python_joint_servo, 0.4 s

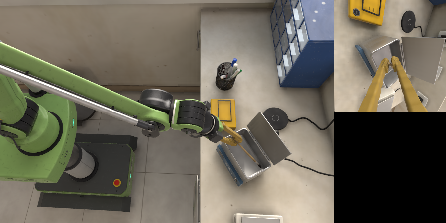R joints 5 21 130 6 52 59, 831 -55 144, 60 2 -80, 73 39 56, 5. Torso joints 216. Camera 672 -348 1000, -8 42 -90, 100 6 -7
arm.servo_j([0.095, 0.359, 2.260, 0.097, 0.914, 1.038])
arm.gripper.move(0.005)
torso.move(0.216)

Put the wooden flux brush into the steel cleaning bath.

arm.servo_j([0.095, 0.371, 2.273, 0.097, 0.917, 1.037])
arm.gripper.move(0.000)
